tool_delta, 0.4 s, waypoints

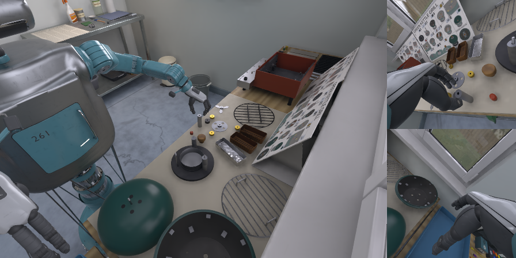R -283 351 131, 0 100 0, 78 0 -62, 96, tips 15 -12 123, 21 106 124, 4 106 125. L -3 606 767, 0 100 0, -99 0 15, 38, tips 15 -21 125, 24 -73 125, 6 -73 125. Base. Camera 1492, -4 68 73, 100 5 0

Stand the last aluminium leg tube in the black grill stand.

R500500500 L501500551500499500501t500500500i500500500m500500500
